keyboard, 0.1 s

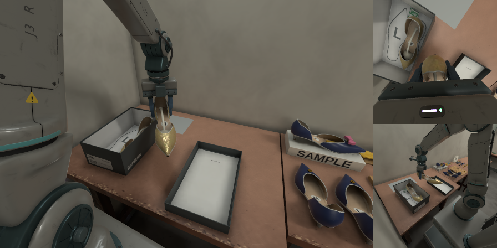R -87 286 542, 0 100 0, 98 0 22, 50. Base. Camera 449, 0 52 85, 100 -1 0

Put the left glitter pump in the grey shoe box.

> a8 f1 s2 q6 x9
